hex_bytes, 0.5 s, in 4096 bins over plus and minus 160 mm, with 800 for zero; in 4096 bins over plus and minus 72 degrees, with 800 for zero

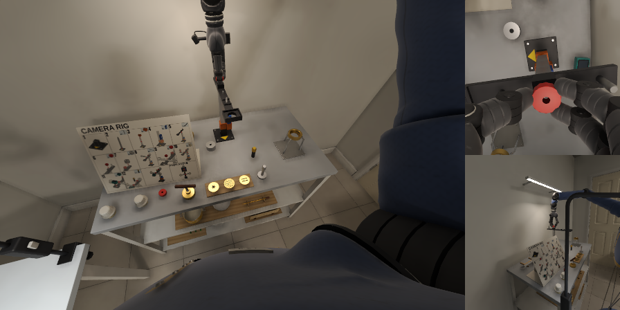R -55 314 672, 2 100 2, -6 -2 100, 19, tips 0 -20 176, 15 22 177, -15 20 178. Base. Camera 659, 0 78 62, 100 0 0

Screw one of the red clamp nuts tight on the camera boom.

8087FE80082381F6EDF4C8006A489B800916866800918867800800800
